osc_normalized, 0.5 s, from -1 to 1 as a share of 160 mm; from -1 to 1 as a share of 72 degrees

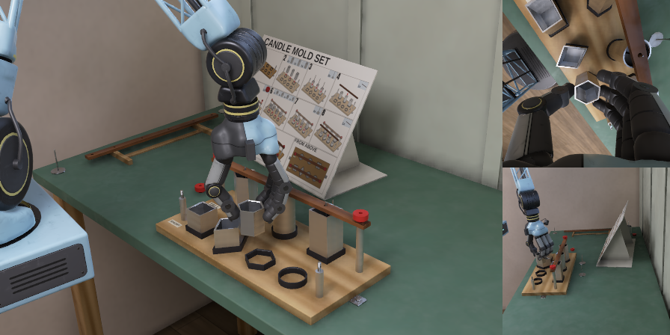R 492 -71 126, 3 0 -100, 92 -40 3, 40, tips 0 -31 176, 30 27 177, 0 32 179, -30 27 177. Base. Camera -112 -983 719, 50 75 -43, 82 -57 -5

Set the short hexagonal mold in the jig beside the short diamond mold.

[-0.003, -0.124, -0.177, 0.000, 0.000, 0.012, 0.67, 0.000, 0.002, 0.000, 0.000, 0.000, 0.000, 0.000, -0.007, -0.006, 0.000, 0.000, 0.000, 0.000, 0.000, 0.000]
